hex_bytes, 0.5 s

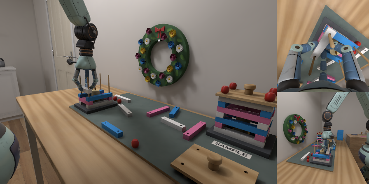R -247 168 708, -7 100 -1, 71 6 70, 22, tips 0 -23 147, 13 11 144, -14 10 144. Base. Camera 283, 0 25 97, 100 -1 0

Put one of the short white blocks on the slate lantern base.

7F28098DA800800800C6280075982485285D8107A885980F800800800
